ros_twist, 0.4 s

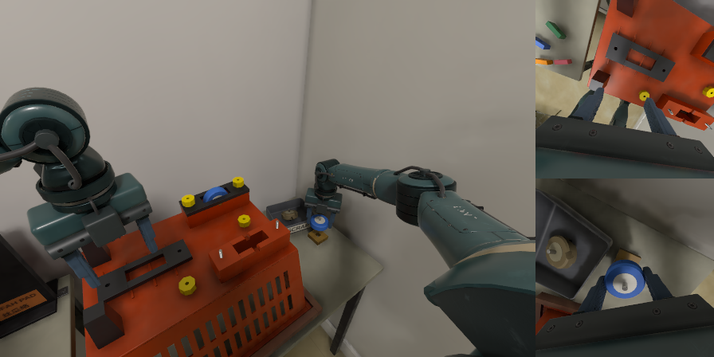R 542 -469 80, 0 0 -100, -71 -70 0, 62. L 401 46 367, 0 0 -100, 30 -95 0, 71. Base. Camera 108 -41 663, 73 -38 -57, -46 -89 0

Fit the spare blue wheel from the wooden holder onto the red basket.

right_twist: {linear: {x: 0.002, y: 0.009, z: 0.036}, angular: {x: 0.03, y: 0.01, z: -0.07}}
right_gripper: {position: 0.058}
left_twist: {linear: {x: 0.000, y: 0.000, z: 0.000}, angular: {x: 0.00, y: 0.00, z: 0.00}}
left_gripper: {position: 0.071}
cmd_vel: {linear: {x: 0.000, y: 0.000}, angular: {z: 0.000}}
